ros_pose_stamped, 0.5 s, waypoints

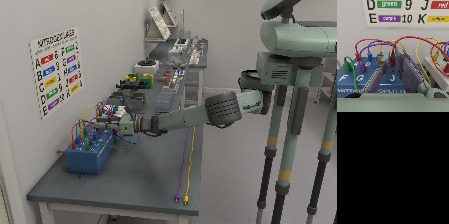R 844 105 911, 100 1 -5, 1 -100 0, 12. Base. Camera 417 1201 1443, 12 -92 -38, -99 -14 1
pose: {position: {x: 0.8439, y: 0.1051, z: 0.9107}, orientation: {x: -0.725, y: -0.004, z: -0.689, w: 0.002}}
gripper: {position: 0.0121}
base: {forward: 0.0000, left: 0.0000, turn_left: 0.000}

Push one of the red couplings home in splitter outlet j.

pose: {position: {x: 0.8442, y: 0.1046, z: 0.9051}, orientation: {x: -0.725, y: -0.004, z: -0.688, w: 0.002}}
gripper: {position: 0.0003}
